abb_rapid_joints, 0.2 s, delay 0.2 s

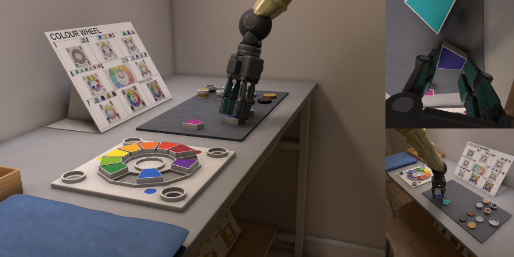R joints 147 37 0 118 -29 -26 117, 643 -351 45, 12 29 -95, -92 39 0, 43. Torso joints 552. Camera 143 639 343, 52 -80 -30, -85 -53 -3
MoveAbsJ [147.5,36.7,0.3,117.8,-28.8,-26.4,117.5], vmax, fine, tool0;
g_MoveTo 43.2;
Set_torso [551.7];

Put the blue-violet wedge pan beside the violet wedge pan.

MoveAbsJ [148.7,36.5,0.1,118.0,-28.3,-27.2,117.5], vmax, fine, tool0;
g_MoveTo 35.9;
